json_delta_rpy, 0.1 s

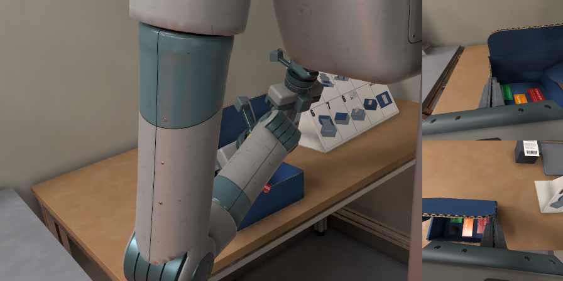R 518 -192 938, 44 2 -90, -3 -100 -4, 2. L 503 22 934, 84 8 -53, 12 -99 4, 2. Base. Camera -343 500 1402, 80 -46 -38, -53 -84 -10

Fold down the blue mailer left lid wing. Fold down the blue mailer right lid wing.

{"right": {"position": {"x": -4.5, "y": 0.2, "z": -8.3}, "rotation": {"roll": -0.1, "pitch": -4.2, "yaw": -0.1}, "grip": 0.00}, "left": {"position": {"x": -3.7, "y": 0.2, "z": -8.5}, "rotation": {"roll": 0.2, "pitch": -3.8, "yaw": -0.1}, "grip": 0.00}}
